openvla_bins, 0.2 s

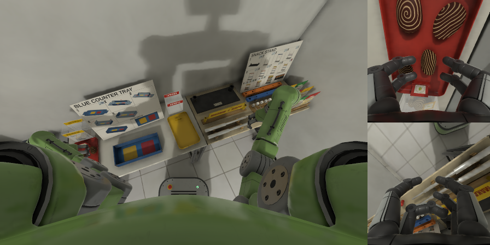R 399 18 737, 0 47 88, -96 -23 12, 26, tips 18 -21 146, 18 22 146, -18 17 145, -18 22 97. L -613 202 789, 0 47 88, -90 38 -20, 48, tips 19 33 134, 18 -32 132, -18 -32 132, -18 32 132. Base. Head 0 62. Camera 819, 0 -47 -88

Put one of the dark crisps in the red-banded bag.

128 128 128 128 128 128 54 128 128 128 128 128 128 128 128 128 128 128 128 128 130 132 128 127 127 82 128 127 128 128 128 128 128 128 128 128 128 128 128 128 128 128 128
